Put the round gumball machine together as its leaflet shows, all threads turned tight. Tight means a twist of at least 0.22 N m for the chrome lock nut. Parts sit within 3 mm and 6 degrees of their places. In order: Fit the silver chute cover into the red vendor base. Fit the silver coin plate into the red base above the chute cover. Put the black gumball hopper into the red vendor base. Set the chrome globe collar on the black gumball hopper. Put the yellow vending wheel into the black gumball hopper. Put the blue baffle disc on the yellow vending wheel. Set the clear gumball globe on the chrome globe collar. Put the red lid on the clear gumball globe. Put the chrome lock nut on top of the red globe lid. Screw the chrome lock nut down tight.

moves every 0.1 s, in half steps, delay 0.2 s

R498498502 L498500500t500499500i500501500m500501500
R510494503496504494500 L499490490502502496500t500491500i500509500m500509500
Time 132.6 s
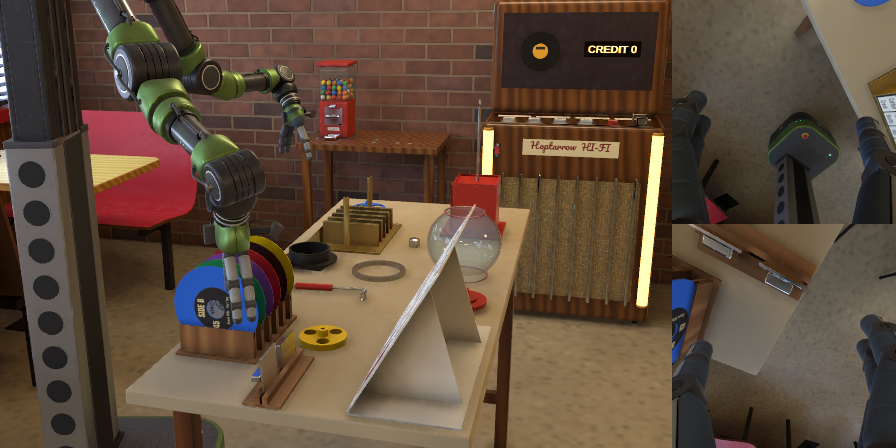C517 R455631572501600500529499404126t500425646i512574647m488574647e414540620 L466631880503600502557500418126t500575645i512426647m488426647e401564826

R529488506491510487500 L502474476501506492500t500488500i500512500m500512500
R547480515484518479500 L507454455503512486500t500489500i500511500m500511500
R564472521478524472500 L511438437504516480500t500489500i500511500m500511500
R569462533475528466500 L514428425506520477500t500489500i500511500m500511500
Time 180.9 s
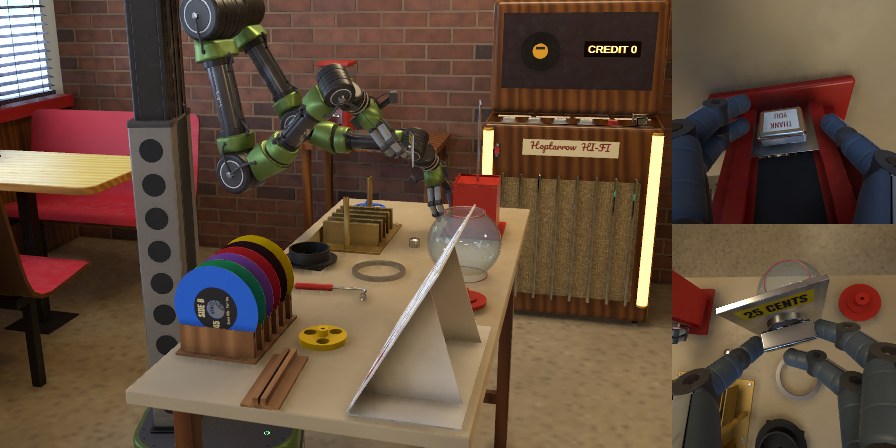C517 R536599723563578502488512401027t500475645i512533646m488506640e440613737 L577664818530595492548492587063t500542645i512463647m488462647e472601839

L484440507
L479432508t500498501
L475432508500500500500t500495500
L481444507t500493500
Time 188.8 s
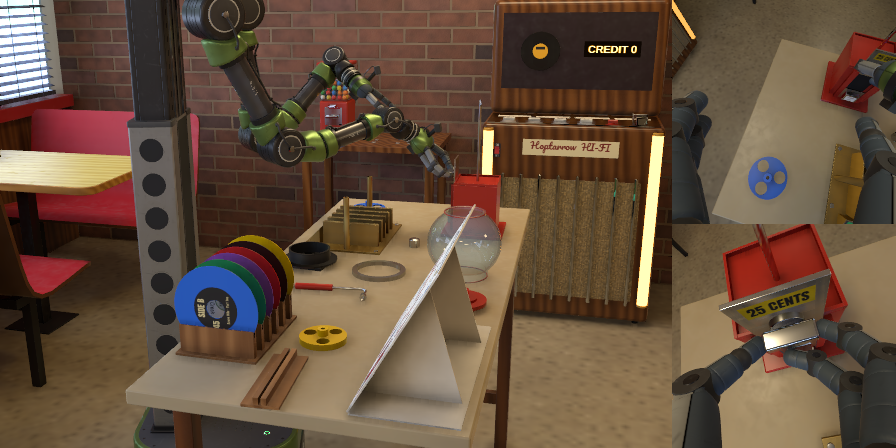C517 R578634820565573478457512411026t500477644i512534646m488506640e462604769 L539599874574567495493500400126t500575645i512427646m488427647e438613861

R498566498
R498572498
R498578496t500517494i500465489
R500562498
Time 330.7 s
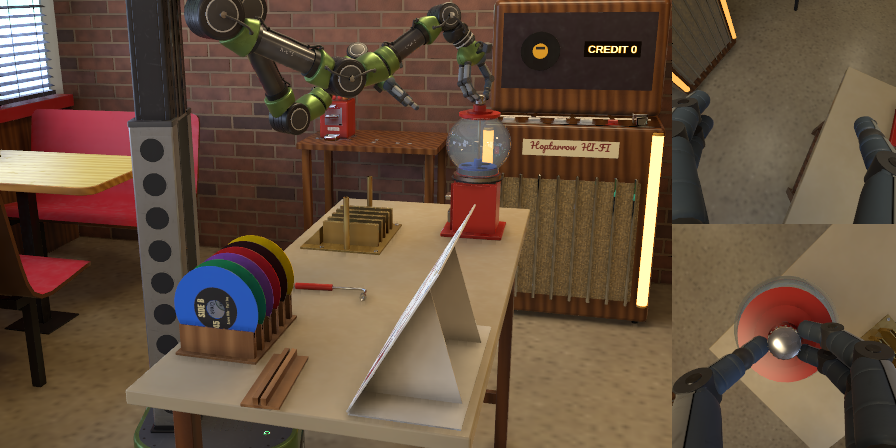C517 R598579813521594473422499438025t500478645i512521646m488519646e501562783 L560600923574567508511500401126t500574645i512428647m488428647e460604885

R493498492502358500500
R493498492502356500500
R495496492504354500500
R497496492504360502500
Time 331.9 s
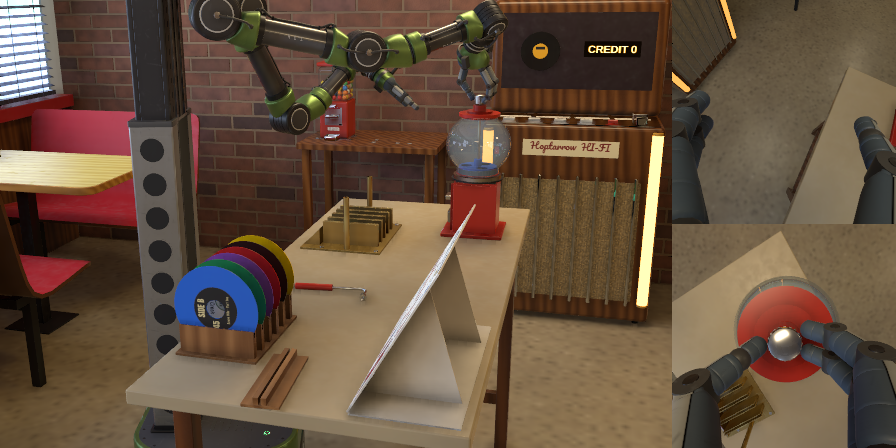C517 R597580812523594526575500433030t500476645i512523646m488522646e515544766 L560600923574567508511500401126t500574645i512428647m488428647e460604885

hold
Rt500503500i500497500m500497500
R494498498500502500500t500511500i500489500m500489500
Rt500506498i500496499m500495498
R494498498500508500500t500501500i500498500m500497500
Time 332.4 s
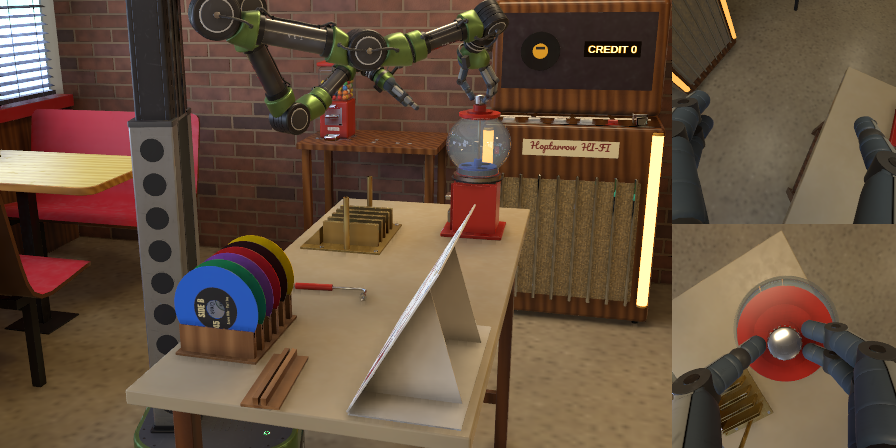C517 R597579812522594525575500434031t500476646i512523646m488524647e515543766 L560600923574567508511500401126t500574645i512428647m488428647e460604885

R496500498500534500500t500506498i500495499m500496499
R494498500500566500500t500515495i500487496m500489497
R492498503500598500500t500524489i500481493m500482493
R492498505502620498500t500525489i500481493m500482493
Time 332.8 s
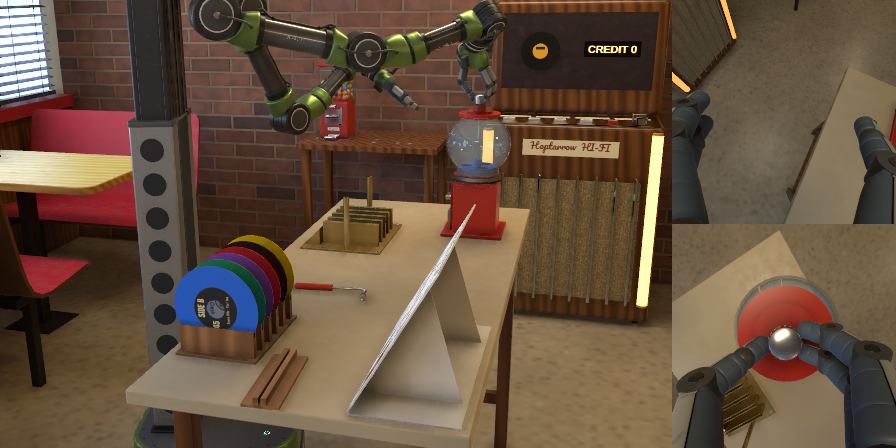C517 R597579812524594524572500430022t500480645i512520647m488518647e514545767 L560600923574567508511500401126t500574645i512428647m488428647e460604885

R494496504502632498500t500524489
R496496506502640498500
R498496504504642498500i500481492
R498496504504644498500
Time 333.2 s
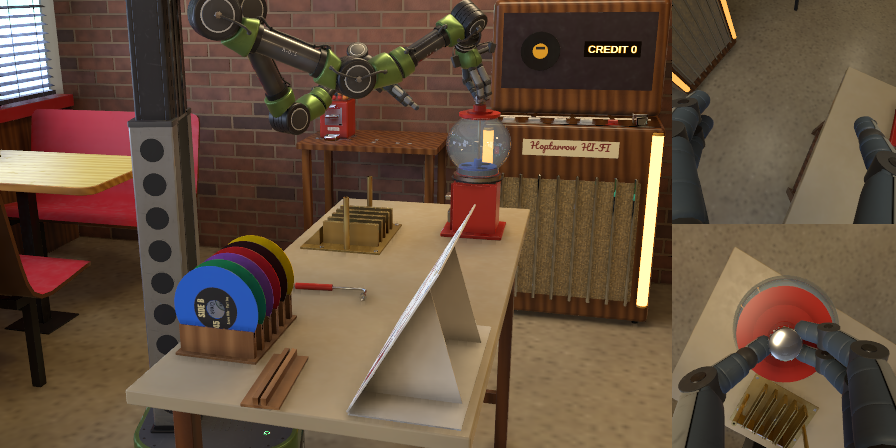C517 R597580813533594506523498403018t500482645i512518646m488516646e507562769 L560600923574567508511500401126t500574645i512428647m488428647e460604885

R500496504502644498500
R502496504502644498500
R502496502500620496500
R500494500500580494500
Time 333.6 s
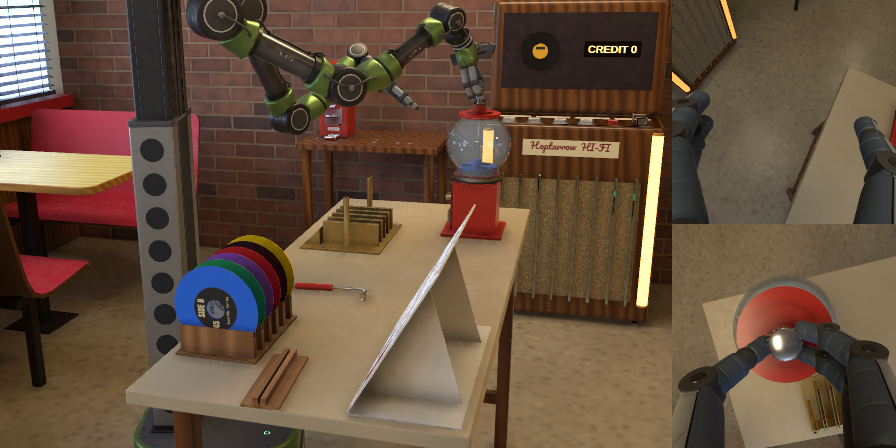C517 R598580813528594482450499414018t500482645i512518646m488516646e502566777 L560600923574567508511500401126t500574645i512428647m488428647e460604885

hold
hold
hold
hold
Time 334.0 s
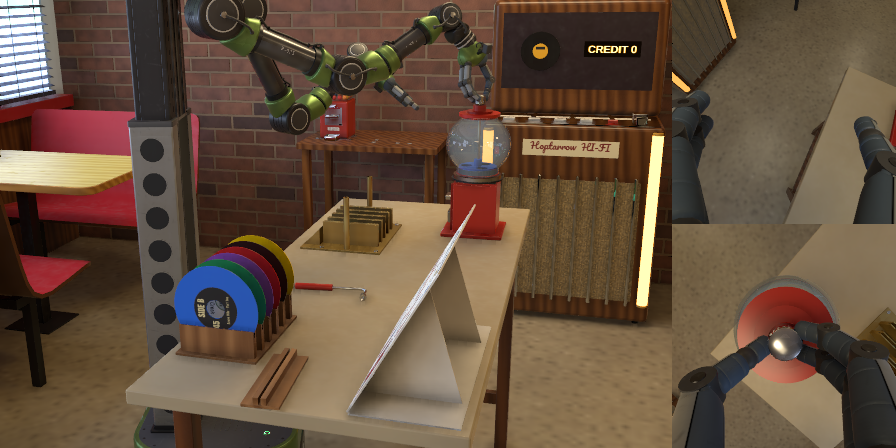C517 R598580813516594470413499450018t500482645i512518646m488516646e502560784 L560600923574567508511500401126t500574645i512428647m488428647e460604885

hold
R496496498t500512496i500490497m500491497
R496496498500492500500t500499500i500499500m500499500
R494496496500458500500t500499500i500501500m500502500
R492498495500416500500t500498500i500502500m500503500
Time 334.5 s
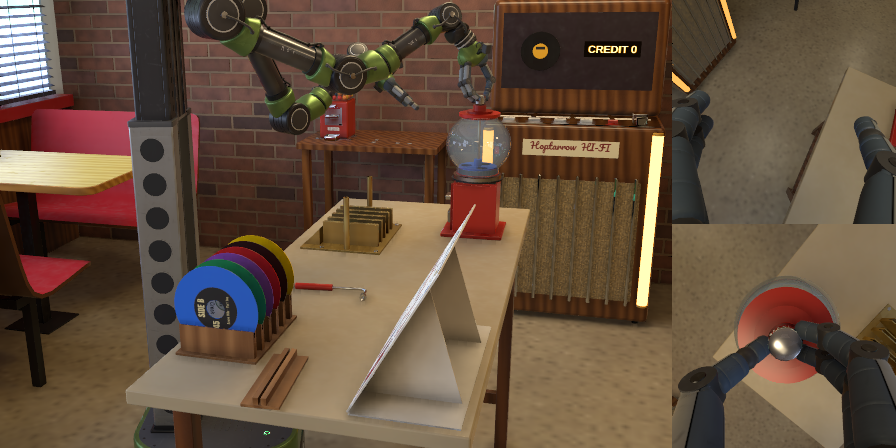C517 R598580813516594470412500452019t500481645i512518647m488516646e502560785 L560600923574567508511500401126t500574645i512428647m488428647e460604885

R491498493502384500500t500497500i500503500m500504500
R491500491502366500500i500503499m500504500
R493498490502358500500t500498499
R493498490502356500500
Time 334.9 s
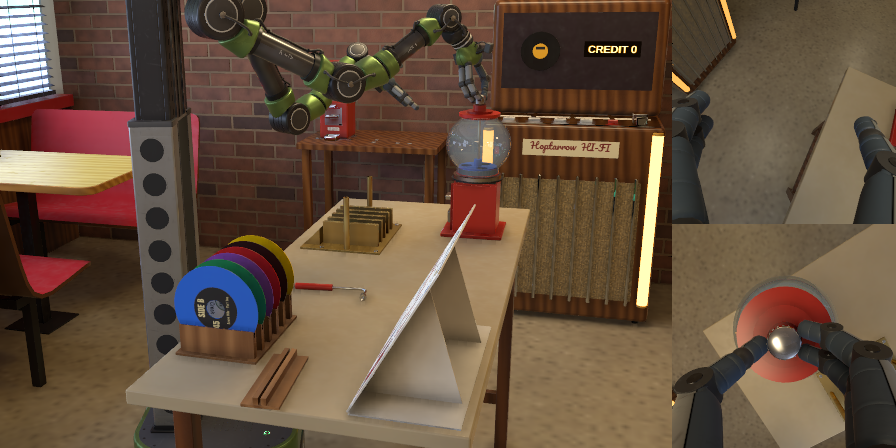C517 R597579813526594478439499421026t500477645i512521647m488520646e501565780 L560600923574567508511500401126t500574645i512428647m488428647e460604885

R495498492502354500500m500502500
R495498492504356500500
R497496492504364502500t500499500i500501500
R499496492504374502500t500499501m500501500
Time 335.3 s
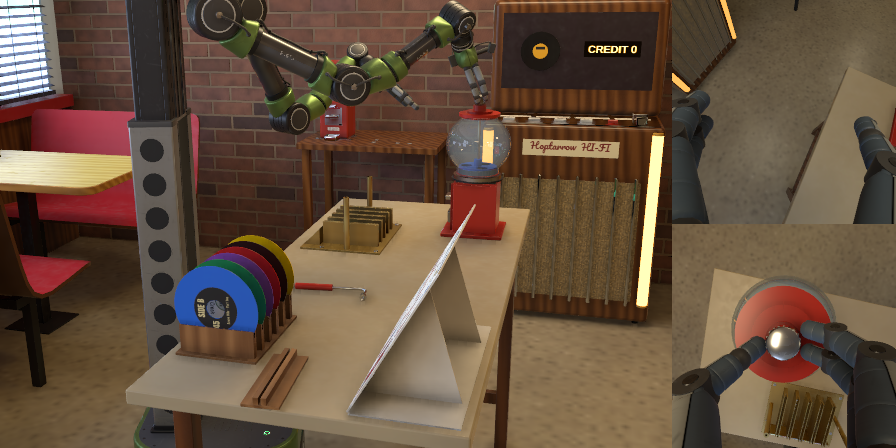C517 R597580813534594502510498401030t500476645i512523646m488522646e504565771 L560600923574567508511500401126t500574645i512428647m488428647e460604885

R497496492504398502500
R494496494504432502500
R492496497
hold
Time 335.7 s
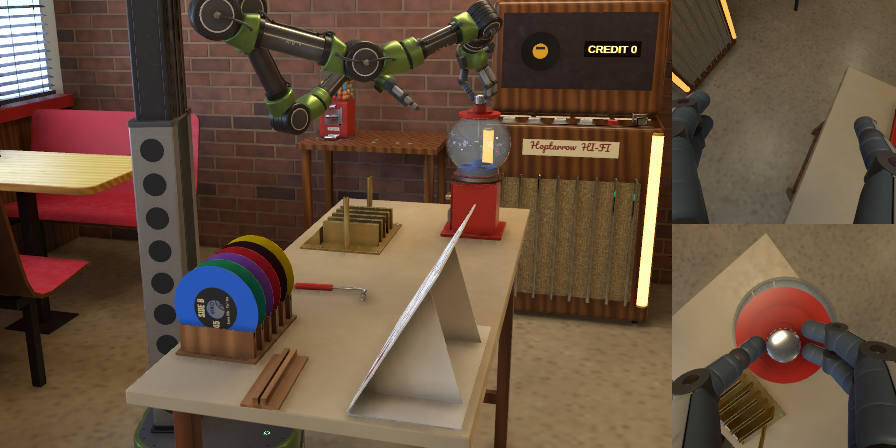C517 R598580812525594523568499427032t500475645i512524646m488523646e513550767 L560600923574567508511500401126t500574645i512428647m488428647e460604885

R494496498500496500500
hold
hold
Rt500508500i500494500m500493500
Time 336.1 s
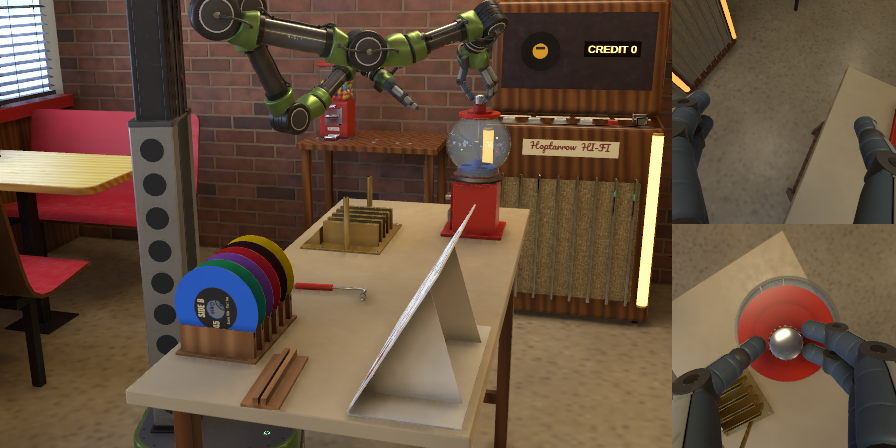C517 R597579812522594526575500434032t500475645i512524646m488524646e515543766 L560600923574567508511500401126t500574645i512428647m488428647e460604885

Rt500502499i500499500m500499500
R496498496500502500500t500510497i500493499m500493498
R496498496500508500500t500501500i500496500m500495500
R496498498500536500500t500498501m500496501
R494498500500566500500t500505499i500496499m500497499
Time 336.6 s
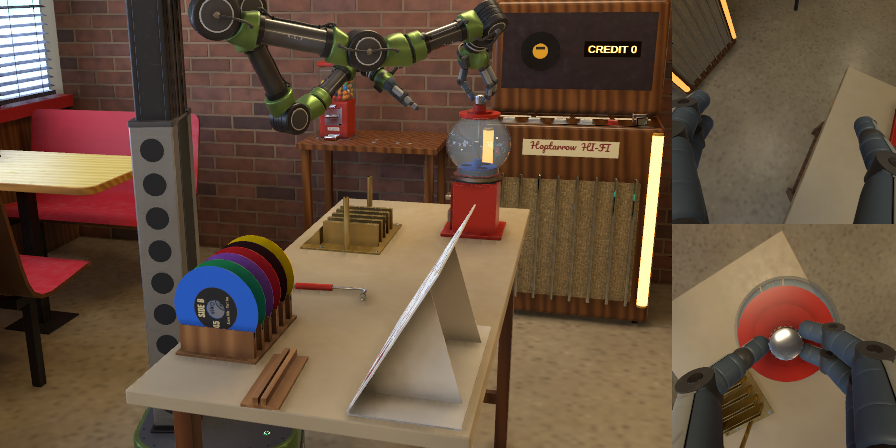C517 R597579812522594526575500434025t500479645i512521646m488520646e515543766 L560600923574567508511500401126t500574645i512428647m488428647e460604885

R492500503500596500500t500516494i500491497m500491496
R492500505500618500500t500525489i500485494m500484493
R494498504500634498500t500522489
R494496504502640498500t500522490i500483494m500484494
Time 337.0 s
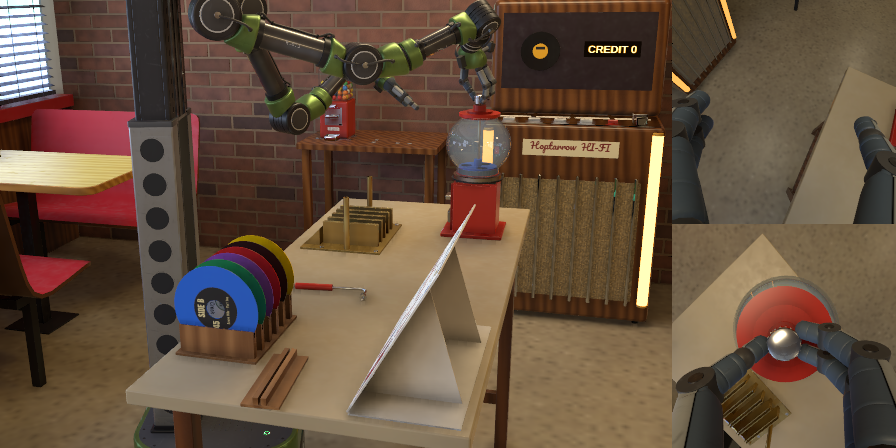C517 R597580812528594518555500416021t500480645i512518646m488518646e511554767 L560600923574567508511500401126t500574645i512428647m488428647e460604885

R496496504502644498500
R498494504502644498500
R500494504502644496500
R500494502502644496500
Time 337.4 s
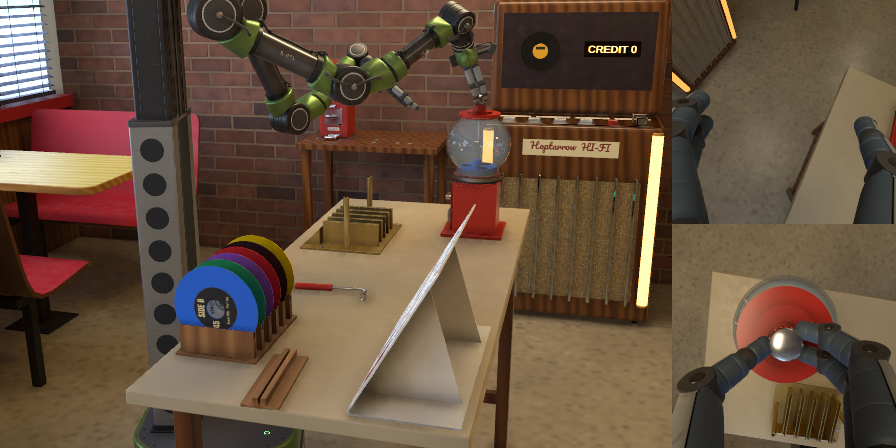C517 R597580813533594494486498401018t500482644i512518646m488517645e504566773 L560600923574567508511500401126t500574645i512428647m488428647e460604885

R500494502500620494500
R500494500500580494500
hold
hold
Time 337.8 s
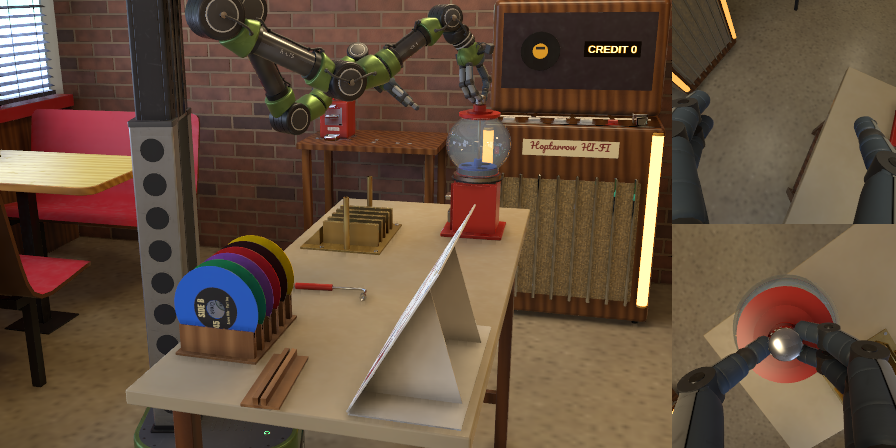C517 R598580813520594474422499437018t500482644i512518646m488517645e502563782 L560600923574567508511500401126t500574645i512428647m488428647e460604885

hold
hold
hold
Rt500511496i500491497m500492498
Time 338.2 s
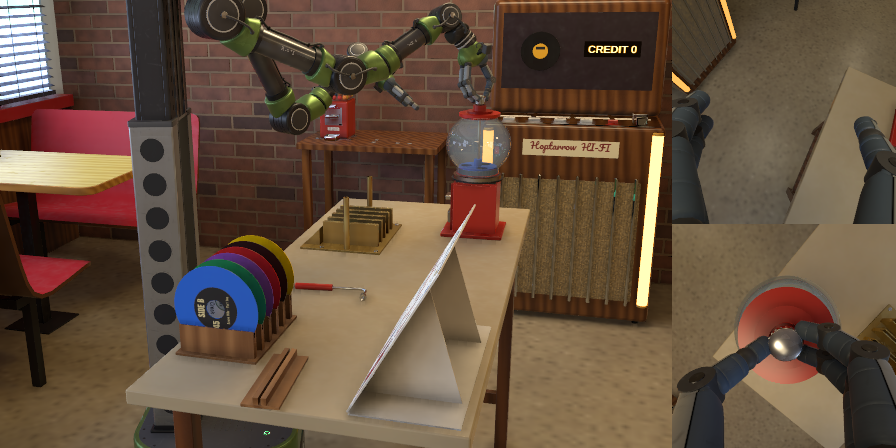C517 R598580813516594470412500452018t500482644i512518646m488517645e502560785 L560600923574567508511500401126t500574645i512428647m488428647e460604885

R494494496500492500500t500499500i500499500m500499500
R492496497500458500500t500499500i500501500m500501500
R492498495500416500500t500498500i500503500m500503500
R491498493500382500500t500498500i500503500m500504500
R491500491502364500500
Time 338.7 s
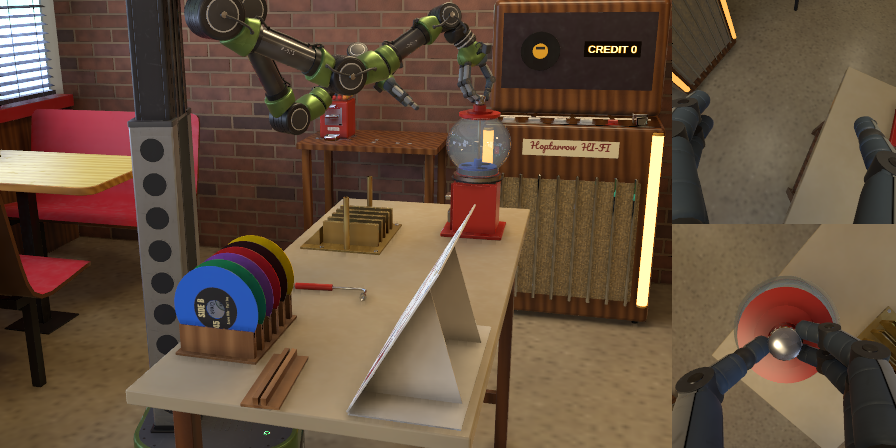C517 R598580813518594471415499447022t500479645i512519647m488517646e501561784 L560600923574567508511500401126t500574645i512428647m488428647e460604885

R493498490502356500500t500500499
R495498490502352500500
R495498490502352500500
R495498492504354502500
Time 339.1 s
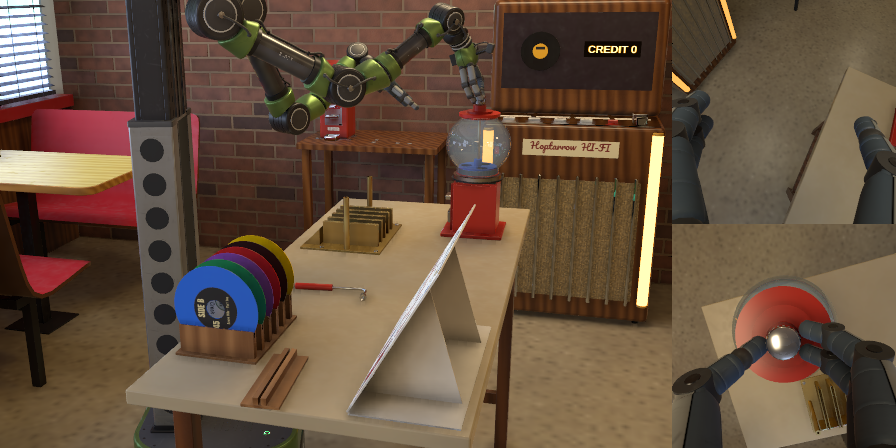C517 R597580813531594487464498407027t500477645i512522647m488521646e502567775 L560600923574567508511500401126t500574645i512428647m488428647e460604885

R497496492504366502500
R497496492504380502500i500501500
R497496492504398502500t500500501i500502500m500501500
R496496494502428502500t500499501
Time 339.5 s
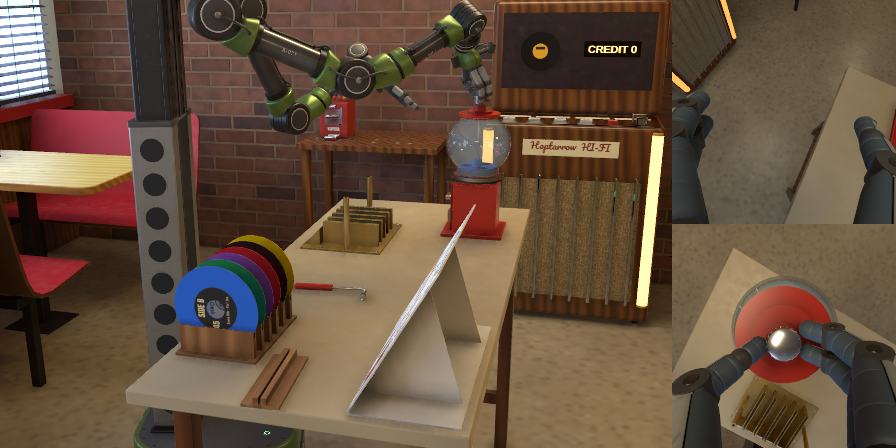C517 R597580812532594512540498408027t500477644i512522647m488521646e509559768 L560600923574567508511500401126t500574645i512428647m488428647e460604885

hold
R492496497m500501500
hold
Rt500499501
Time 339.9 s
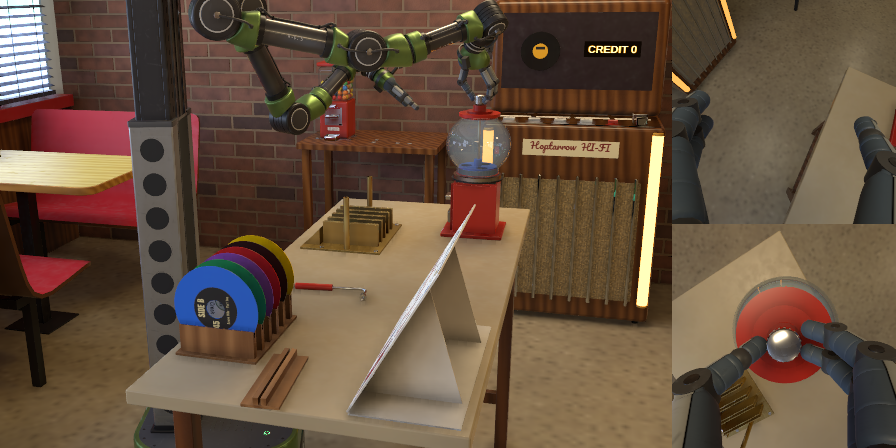C517 R598580812522594525576500434029t500477645i512523647m488522646e515542767 L560600923574567508511500401126t500574645i512428647m488428647e460604885

Rm500501501
Rt500503501i500496500m500497501
Rt500508500i500492500m500493501
Rt500507498i500494499m500495499
Rt500501500i500497500m500497500
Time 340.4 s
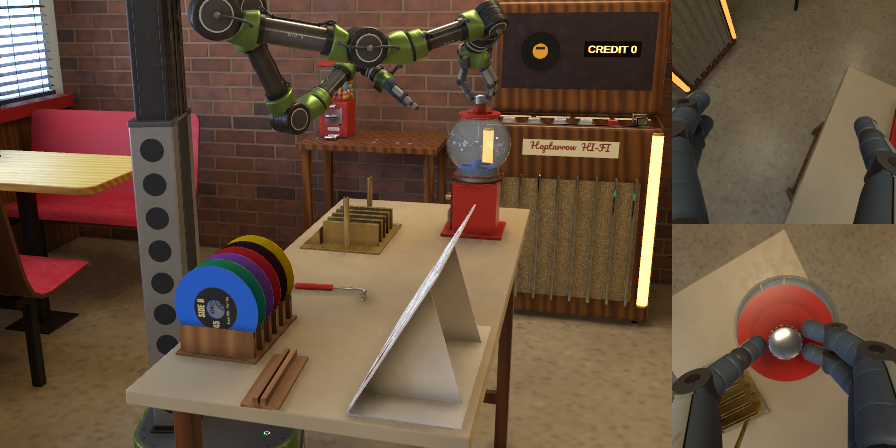C517 R597580812522594526577500436030t500476646i512523647m488523647e515541767 L560600923574567508511500401126t500574645i512428647m488428647e460604885

R496498496502506500500t500505499i500496499m500496499
R496498498500532500500t500514495i500489496m500489496
R494498500500560500500t500523489i500482493m500483493
R494498502500588498500t500526487i500481492m500482492
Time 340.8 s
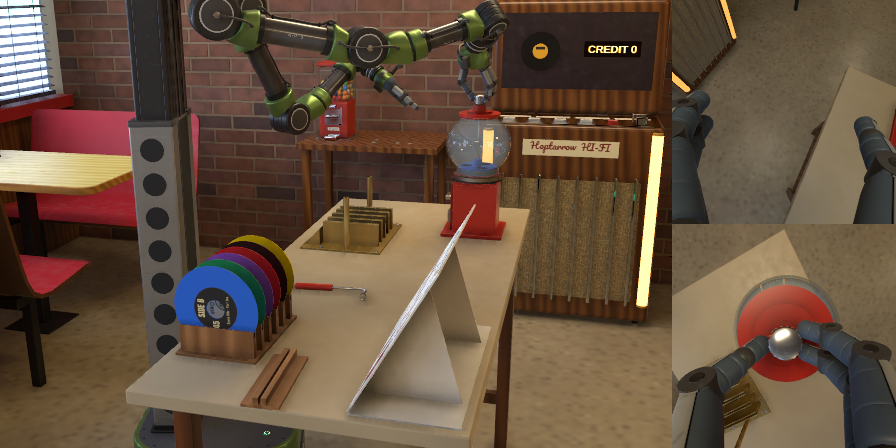C517 R597580812522594526577500436023t500479646i512520647m488519647e515542767 L560600923574567508511500401126t500574645i512428647m488428647e460604885

R494496502502612498500t500525488
R494496504502630498500t500524489
R496496504502640498500
R498496504502644498500
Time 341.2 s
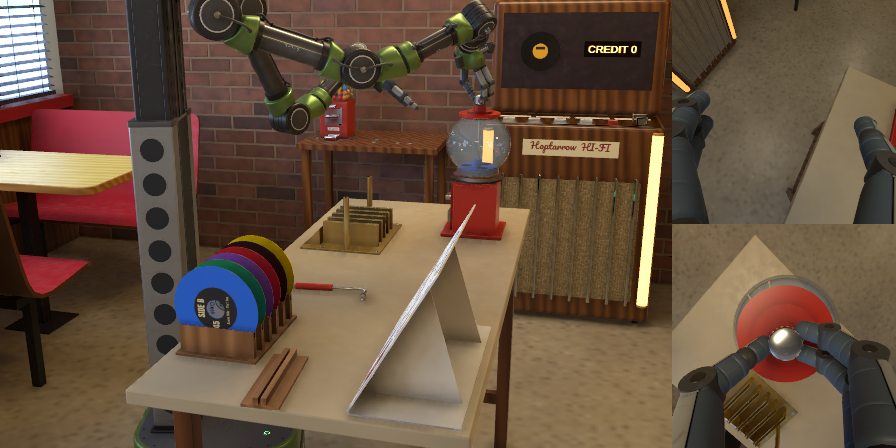C517 R597580813530594515547499412019t500482645i512518646m488516646e510557768 L560600923574567508511500401126t500574645i512428647m488428647e460604885

R498496504502646498500t500520492i500484494m500486495
R500496504502646496500t500519493i500485495m500487496
R502496502502646496500t500521491i500483494m500485495
R502494502500634496500t500524489i500481493m500483494
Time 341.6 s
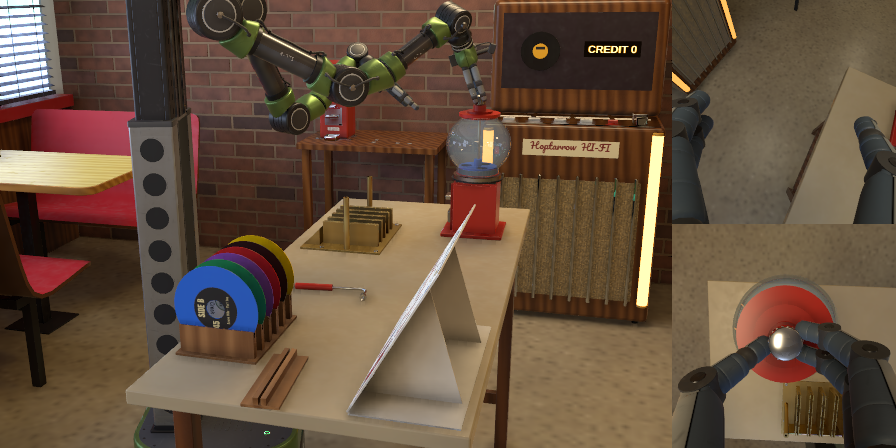C517 R597580813532594490474498403019t500482645i512518646m488516646e503566774 L560600923574567508511500401126t500574645i512428647m488428647e460604885

R500494500500594496500
R498494498500554496500
Rt500523489
Rt500518493i500486495m500488496
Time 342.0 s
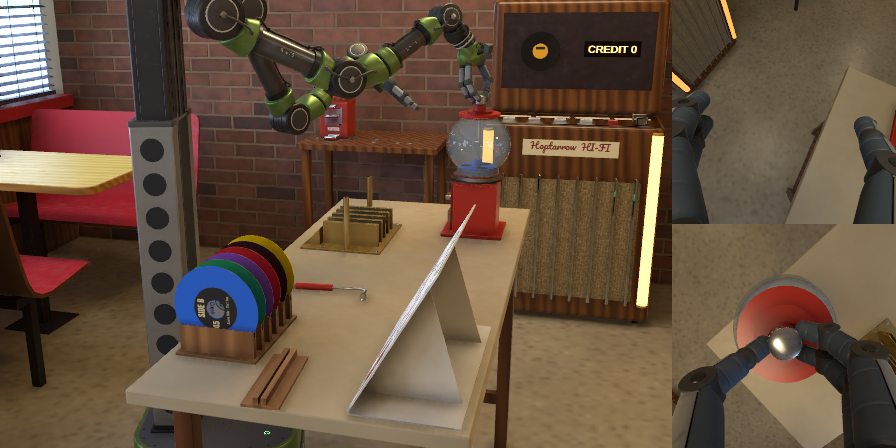C517 R598580814518594472417499444019t500481645i512518646m488516646e502561783 L560600923574567508511500401126t500574645i512428647m488428647e460604885

Rt500520492i500484494m500486495
Rt500523490i500482493m500484494
Rt500516494i500488496m500489496
R496496496t500504499i500497499m500497499
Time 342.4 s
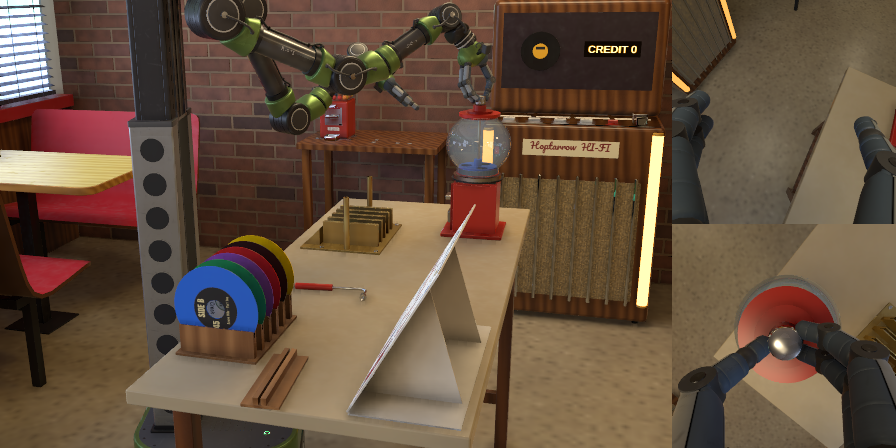C517 R598580814516594470412500453019t500481645i512518646m488516646e502560785 L560600923574567508511500401126t500574645i512428647m488428647e460604885

R496496496500486500500t500499500i500501500m500501500
R494496494500448500500t500498500i500502500m500503500
R491498493500406500500t500497500i500503500m500504500
R491498493500376500500t500497500i500504500m500504500
R491500491500360500500t500497499
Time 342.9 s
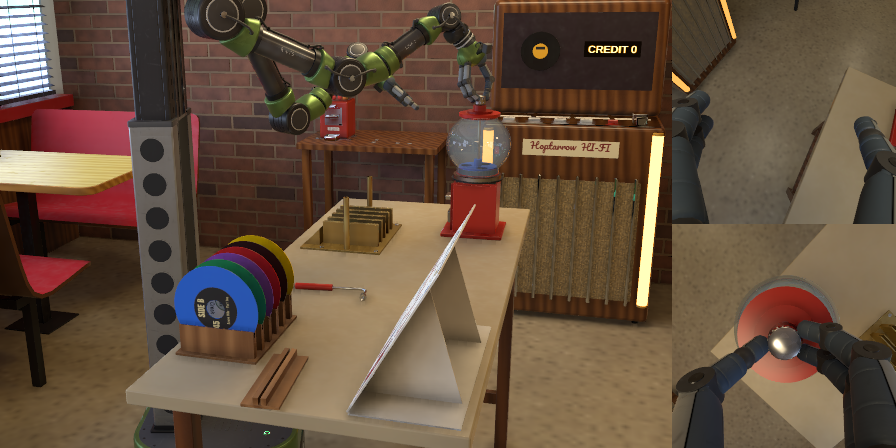C517 R598579813520594472419500441024t500478646i512520647m488518646e501561784 L560600923574567508511500401126t500574645i512428647m488428647e460604885

R493498492502354500500
R495498492502352500500
R495498492504352500500
R497496492504356500500m500502500
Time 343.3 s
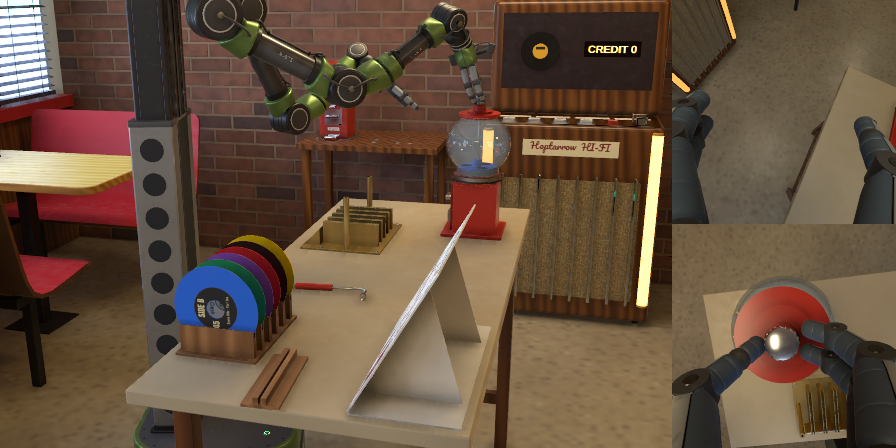C517 R597580813533594491478498402031t500475645i512524647m488522646e502567775 L560600923574567508511500401126t500574645i512428647m488428647e460604885

R498496494504370502500t500500501
R498496494504384502500
R498496494502404502500
R494494496502434502500
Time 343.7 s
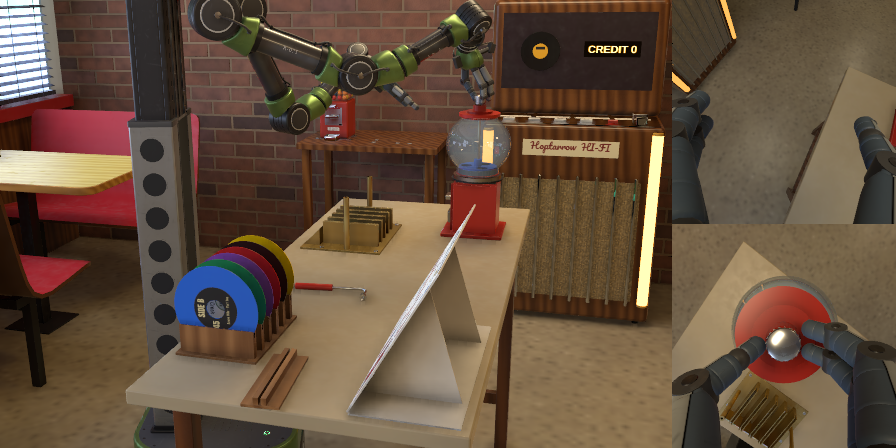C517 R598580812530594516550499413032t500475645i512524647m488523647e509558768 L560600923574567508511500401126t500574645i512428647m488428647e460604885

R494494496502464500500
R492496497
hold
hold
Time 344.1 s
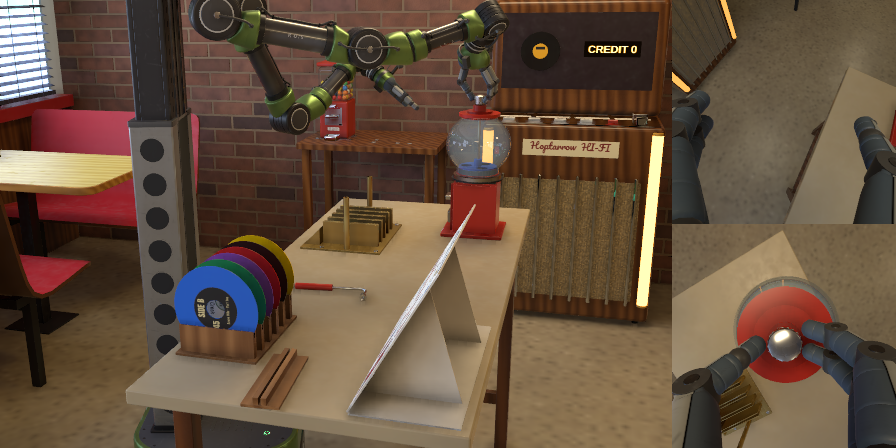C517 R597580812522594526577500436032t500475646i512524647m488524647e515542767 L560600923574567508511500401126t500574645i512428647m488428647e460604885

hold
Rt500506500i500493500m500494500
Rt500504500i500498500m500498500
R496498498500502500500t500508498i500494499m500495499
R496498498500508500500t500503500i500496500m500497500
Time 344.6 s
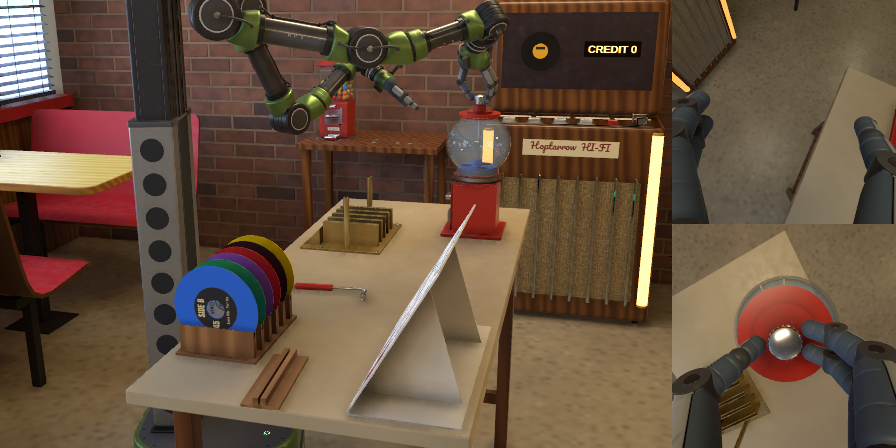C517 R597580812522594526577500437030t500476646i512523647m488523647e515542766 L560600923574567508511500401126t500574645i512428647m488428647e460604885

R496498498500532500500t500501500i500494500m500495500
R494498500500560500500t500502499i500498499m500499500
R492500503500588500500t500512495i500492496m500493497
R492500505500612500500t500522491i500486494m500487495
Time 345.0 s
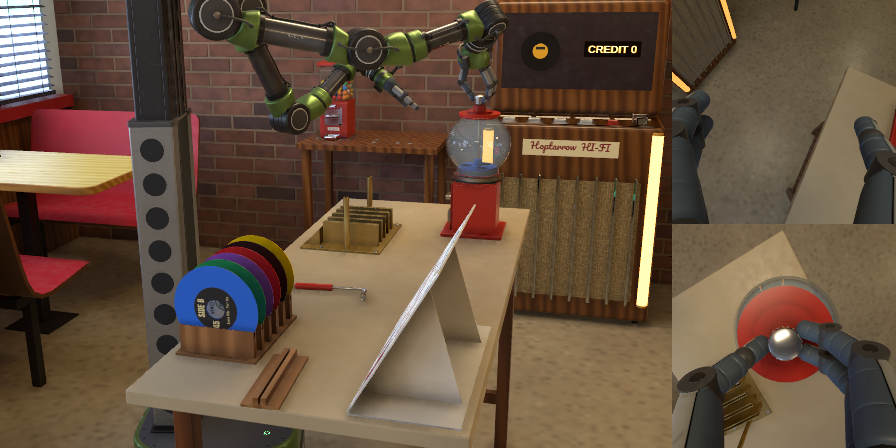C517 R598580812523594525574500433023t500479646i512519647m488519647e515544767 L560600923574567508511500401126t500574645i512428647m488428647e460604885

R492498505502628500500t500524489i500483493m500484493
R494496504502638498500m500485494
R496496504502644498500i500482493m500484494
R496496504502646498500
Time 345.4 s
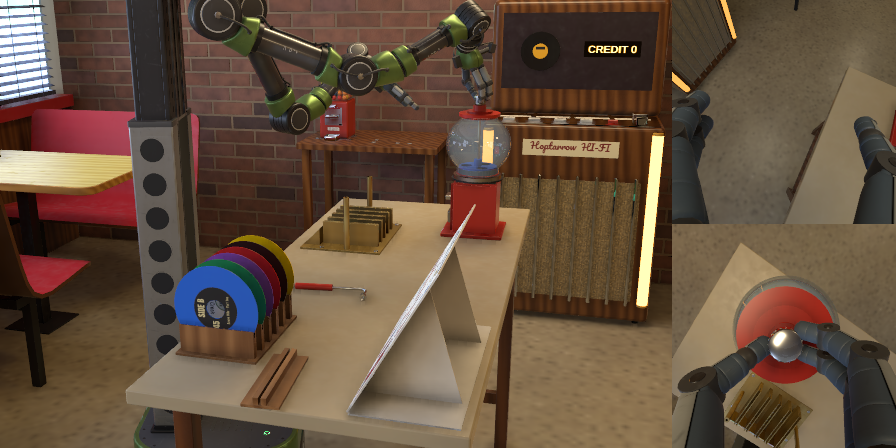C517 R598580813532594509531499405018t500482644i512518646m488517646e508560769 L560600923574567508511500401126t500574645i512428647m488428647e460604885

R498496502502646496500
R498494502502646496500
R500494502500634496500
R498494502500596496500
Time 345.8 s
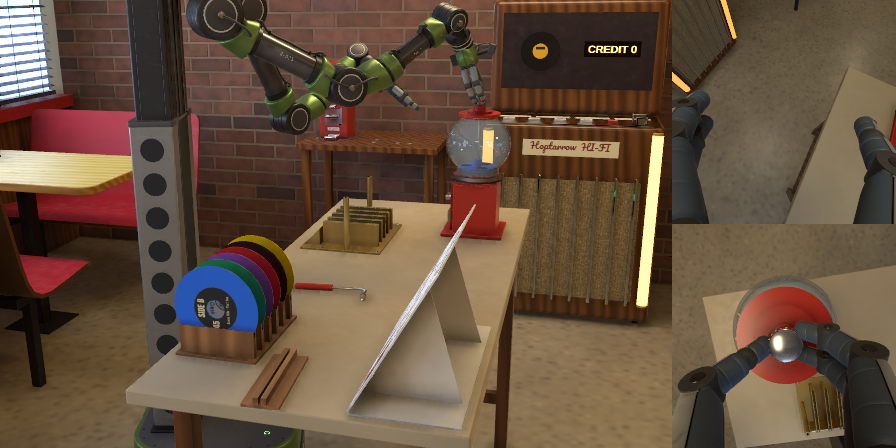C517 R598580813529594484456499410018t500482644i512517646m488517645e502566777 L560600923574567508511500401126t500574645i512428647m488428647e460604885

hold
R496494498
hold
hold
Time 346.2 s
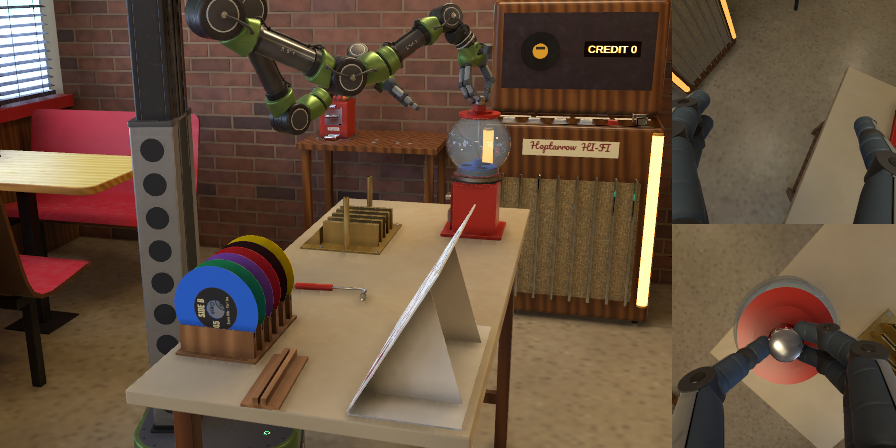C517 R598580813517594471414500449018t500482644i512517646m488517645e502561784 L560600923574567508511500401126t500574645i512428647m488428647e460604885

hold
Rt500515494i500489496m500490496
R494494498500492498500t500504499i500497499m500497499
R492496497500456500500t500499500i500501500m500501500
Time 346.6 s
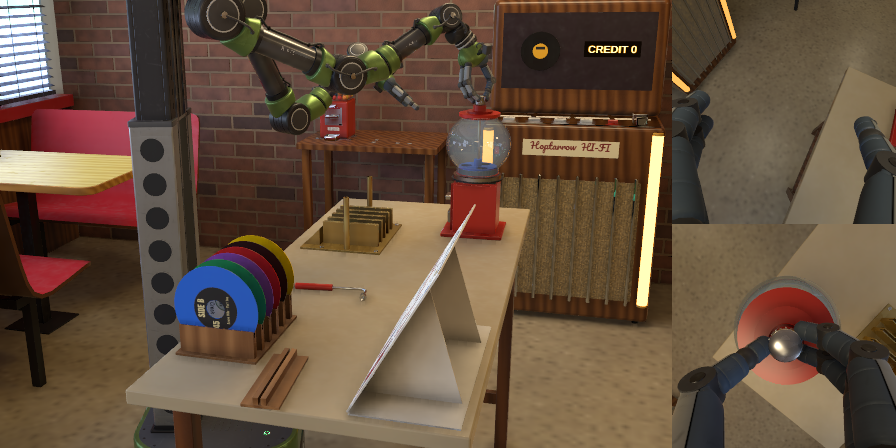C517 R598580813516594470412500452018t500482644i512517646m488517645e502560785 L560600923574567508511500401126t500574645i512428647m488428647e460604885

R490496495500416500500t500498500i500502500m500502500
R490496495500382500500t500497500i500503500m500504500
R491498491502364500500t500498499
R493498490502356500500
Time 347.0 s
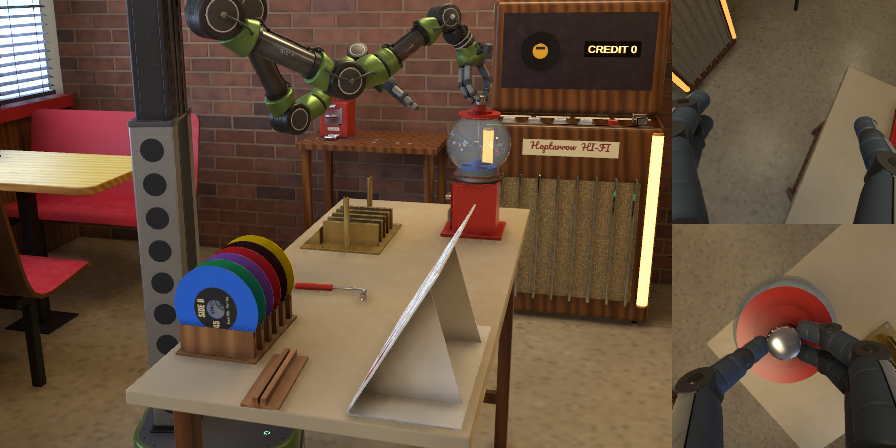C517 R598580813523594474427499432024t500479645i512520646m488518646e501563782 L560600923574567508511500401126t500574645i512428647m488428647e460604885

R495498490502352500500
R497498490502352500500
R497498492504354500500
R497496492504368502500
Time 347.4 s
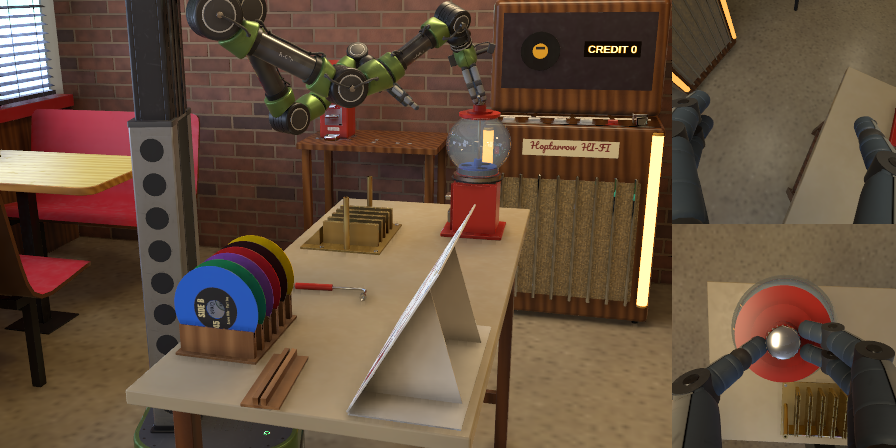C517 R597580813534594496493498400028t500477644i512521646m488521646e503567773 L560600923574567508511500401126t500574645i512428647m488428647e460604885

R497496492504382502500
R497496492504398502500t500500501i500502500m500501501
R496496494502428502500t500499501m500502501
R494496494502458502500i500502500
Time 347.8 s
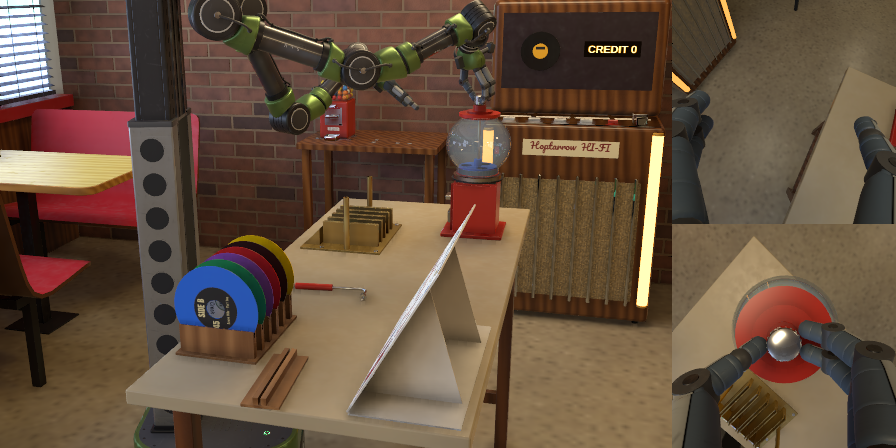C517 R598580812528594519559499419028t500477644i512521646m488522646e511555767 L560600923574567508511500401126t500574645i512428647m488428647e460604885

Rt500499500
Rt500499500i500501500m500501500
hold
hold
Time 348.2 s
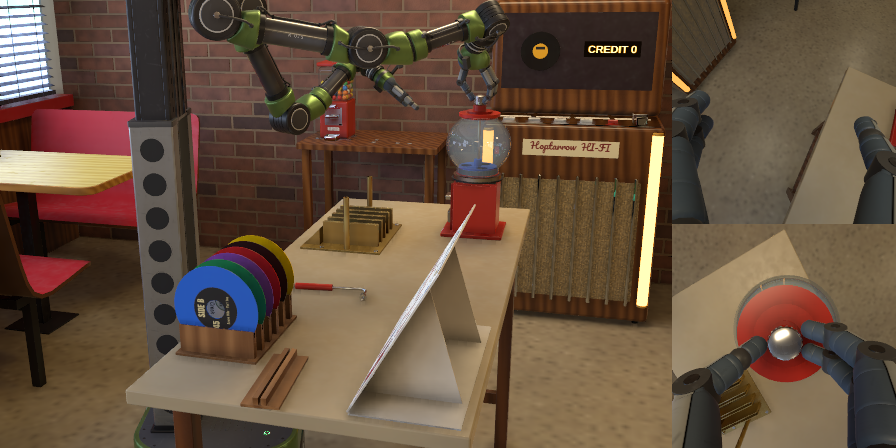C517 R597580812521594526577500436030t500476645i512523646m488523647e515542766 L560600923574567508511500401126t500574645i512428647m488428647e460604885

Rt500503500i500496500m500496500
R496496498500502498500t500510500i500489500m500489500
Rt500505499i500496499m500495499
R496498498500508498500t500499500i500499500m500498500
R496498500500532500500t500506498i500494498m500495498
